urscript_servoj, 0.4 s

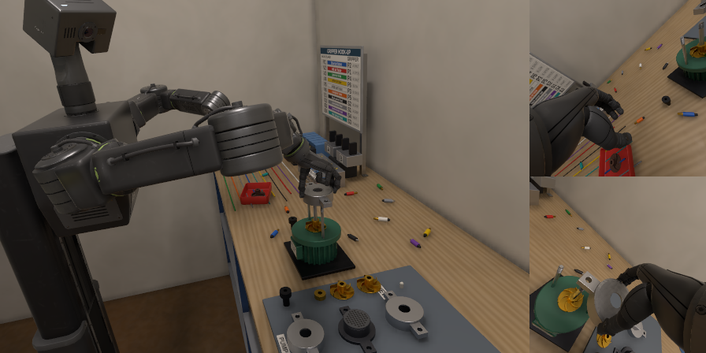R joints 103 29 -107 105 61 -70 84, 555 -53 231, -1 0 -100, 100 1 -1, 68, tips 12 -2 105, 20 79 105, 5 80 105, -8 35 47, -18 36 43. L joints 106 78 -106 133 60 -68 62, 453 273 240, 0 0 -100, -100 -1 0, 32, tips 12 -17 104, 20 -61 105, 5 -62 105, -8 -34 56, -18 -33 50. Torso joints 832. Base. Camera 285 -818 604, 17 91 -37, 97 -22 -9
servoj([1.8037, 0.4993, -1.8597, 1.8295, 1.0701, -1.2187, 1.4660]) # right
rq_move(38) # right
set_thumb([0.012, -0.002, 0.105]) # right
set_index([0.020, 0.079, 0.105]) # right
set_middle([0.005, 0.080, 0.105]) # right
set_ring([-0.008, 0.035, 0.047]) # right
set_little([-0.018, 0.036, 0.043]) # right
servoj([1.8543, 1.3613, -1.8530, 2.3256, 1.0457, -1.1812, 1.0862]) # left
rq_move(155) # left
set_thumb([0.012, -0.017, 0.104]) # left
set_index([0.020, -0.061, 0.105]) # left
set_middle([0.005, -0.062, 0.105]) # left
set_ring([-0.008, -0.034, 0.056]) # left
set_little([-0.018, -0.033, 0.050]) # left
set_torso([0.832])
set_base([0.000, 0.000, 0.0000])

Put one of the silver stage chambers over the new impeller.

servoj([1.8148, 0.3316, -1.8989, 1.7074, 1.0970, -1.1895, 1.5258]) # right
rq_move(85) # right
set_thumb([0.014, 0.028, 0.104]) # right
set_index([0.019, 0.063, 0.105]) # right
set_middle([0.005, 0.067, 0.104]) # right
servoj([1.8549, 1.3606, -1.8525, 2.3279, 1.0460, -1.1827, 1.0886]) # left
set_thumb([0.013, -0.017, 0.104]) # left
set_little([-0.018, -0.033, 0.049]) # left
set_base([0.000, 0.000, -0.0002])
